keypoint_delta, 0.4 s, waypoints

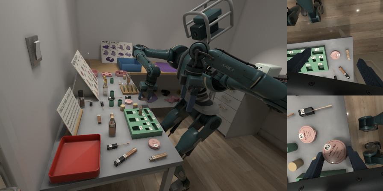R 50 437 871, -18 96 24, 94 9 34, 55. L 207 268 539, 0 100 0, -5 0 -100, 110. Base. Camera 1305, 5 43 90, 99 -11 0

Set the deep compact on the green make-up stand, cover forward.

R496486489537513480523506402 L500500500500500500500500500
